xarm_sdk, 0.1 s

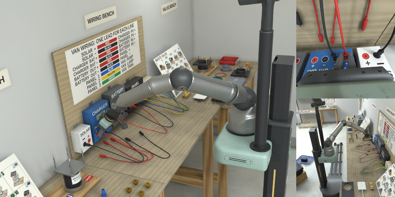R 702 264 95, 57 0 -82, 1 100 0, 13. Base. Camera -273 1567 951, 43 -81 -39, -90 -44 -8
arm.set_servo_cartesian([701.8, 263.9, 94.6, 179.9, 34.8, 179.5])
arm.set_gripper_position(102)
base.move(0.0, 0.0, 0.0)

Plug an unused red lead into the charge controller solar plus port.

arm.set_servo_cartesian([714.6, 263.6, 93.5, 179.8, 34.9, 179.5])
arm.set_gripper_position(0)
